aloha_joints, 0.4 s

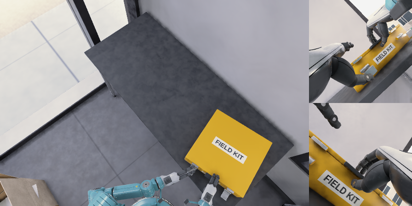R joints 63 36 -106 123 -46 -92 102, 491 -99 91, 80 6 -60, 60 5 80, 25, tips 15 28 124, 21 68 125, 5 67 124. L joints -4 26 -38 126 -39 -22 50, 416 41 53, 65 -36 -66, -58 32 -75, 96, tips 26 -28 124, 27 -142 99, 4 -151 104. Torso joints 265. Base. Camera 275 74 1339, 29 26 -92, 59 -80 -4
[-0.064, 0.448, -0.670, 2.205, -0.686, -0.386, 0.869, 1.00, 0.026, -0.028, 0.124, 0.027, -0.142, 0.099, 0.004, -0.151, 0.104, 1.105, 0.636, -1.856, 2.144, -0.800, -1.603, 1.783, 0.26, 0.015, 0.028, 0.124, 0.021, 0.068, 0.125, 0.005, 0.067, 0.124, 0.265, 0.000, 0.000, 0.000]

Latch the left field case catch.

[-0.069, 0.438, -0.663, 2.198, -0.695, -0.374, 0.873, 1.00, 0.026, -0.027, 0.124, 0.027, -0.141, 0.100, 0.004, -0.151, 0.105, 1.105, 0.636, -1.856, 2.141, -0.797, -1.600, 1.785, 0.23, 0.015, 0.028, 0.124, 0.021, 0.066, 0.125, 0.004, 0.064, 0.127, 0.265, 0.000, 0.000, 0.000]
